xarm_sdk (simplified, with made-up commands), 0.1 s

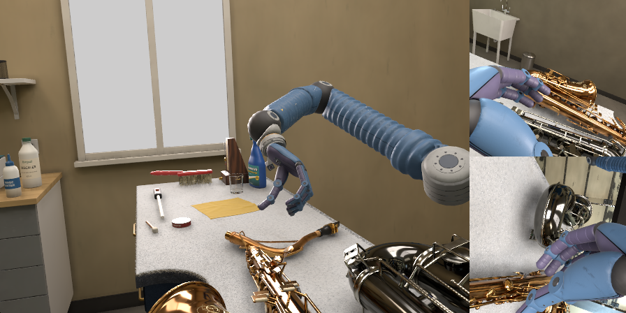R 458 -564 156, 71 -1 -70, -3 100 -5, 54, tips 15 7 144, 23 76 142, 6 76 142, -10 77 137. L 540 4 347, -10 -87 -49, -99 14 -4, 116, tips 15 27 139, 23 -111 142, 6 -111 142, -11 -111 137. Camera 1252 -172 415, -84 -52 -16, -52 85 -5
right.set_servo_cartesian([458.5, -563.8, 156.0, -176.3, 45.2, -175.5])
right.set_gripper_position(397)
right.move_thumb(15.3, 6.7, 143.7)
right.move_index(23.0, 75.7, 142.1)
right.move_middle(5.9, 76.3, 142.0)
right.move_ring(-10.4, 77.0, 137.5)
left.set_servo_cartesian([540.3, 4.3, 347.1, -175.1, -60.6, -102.1])
left.set_gripper_position(850)
left.move_thumb(15.1, 26.8, 138.8)
left.move_index(23.1, -110.9, 142.2)
left.move_middle(6.0, -110.8, 142.1)
left.move_ring(-10.6, -111.5, 137.5)

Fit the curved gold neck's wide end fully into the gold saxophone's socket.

right.set_servo_cartesian([447.7, -572.4, 147.6, -169.2, 38.9, -163.2])
right.set_gripper_position(396)
right.move_thumb(15.3, 6.4, 143.5)
right.move_index(22.9, 75.5, 142.5)
right.move_ring(-10.4, 76.8, 137.4)
left.set_servo_cartesian([540.2, 4.6, 347.2, -175.0, -60.6, -102.2])
